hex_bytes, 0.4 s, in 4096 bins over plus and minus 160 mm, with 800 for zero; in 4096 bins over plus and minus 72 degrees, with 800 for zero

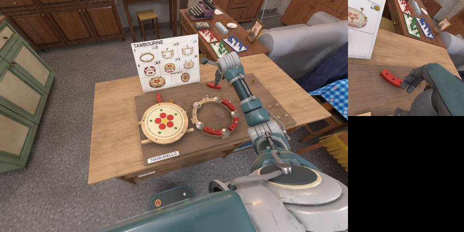R 250 534 576, 0 100 0, 38 0 93, 36, tips 15 21 125, 24 72 125, 6 72 125, -10 40 66, -22 39 60. Base. Camera 680, 0 84 54, 100 0 0

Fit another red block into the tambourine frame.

808871826800800800A00800800800800800800800800800800800800800800800800800800
